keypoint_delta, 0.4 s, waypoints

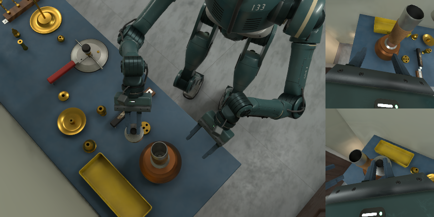R -101 980 263, -3 66 -75, -100 0 4, 21. L 110 1055 227, -57 68 -46, -63 0 77, 72. Base. Camera 2047, -1 95 32, 100 1 0

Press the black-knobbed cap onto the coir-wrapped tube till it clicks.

R530463480490499501530499496 L530507445503496477518496490 B500500500
